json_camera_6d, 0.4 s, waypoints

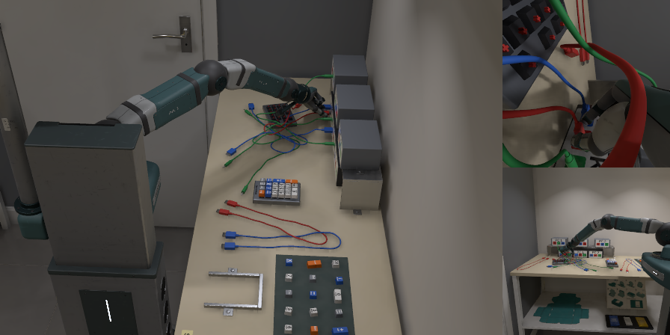R 253 -195 2174, 67 59 44, 12 -68 73, 4, tips 14 32 125, 17 56 126, 7 45 63. Base. Camera 1184, 0 -80 -60
{"arm": {"position": [0.253, -0.195, 2.174], "rotation": [-0.734, 0.436, 0.522, 0.116, -0.676, 0.728], "gripper": 0.004, "thumb": [0.014, 0.032, 0.125], "index": [0.017, 0.056, 0.126], "middle": [0.007, 0.045, 0.063]}, "base": [0.000, 0.000, 0.000]}

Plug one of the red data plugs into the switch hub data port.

{"arm": {"position": [0.258, -0.193, 2.172], "rotation": [-0.732, 0.439, 0.521, 0.112, -0.677, 0.727], "gripper": 0.000, "thumb": [0.018, 0.069, 0.108], "index": [0.024, 0.021, 0.106], "middle": [0.007, 0.045, 0.063]}, "base": [0.000, 0.000, 0.000]}
